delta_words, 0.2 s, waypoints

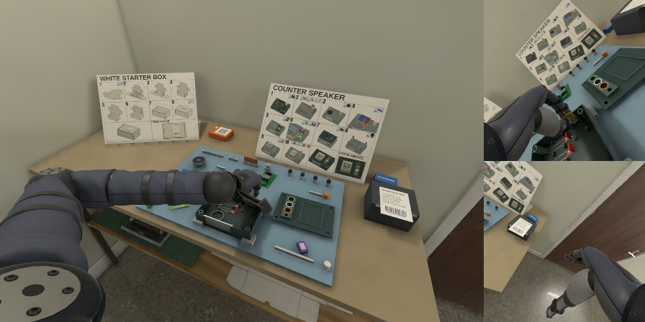R 500 249 125, 0 100 0, 54 0 84, 96, tips 15 -12 123, 21 106 124, 4 106 125, -13 107 122, -28 104 102. L 28 495 476, 7 97 25, -49 25 -83, 1, tips 14 -38 124, 22 -55 125, 6 -53 126, -10 -42 56, -22 -42 51. Base. Head 33 37. Camera 560, 0 60 80, 100 0 0

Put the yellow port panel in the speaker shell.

R right 0 L up 8 away 2 tipaway 0 open 6t499502500i500496500m499496500r500500500l500500500 B500500500 E499500
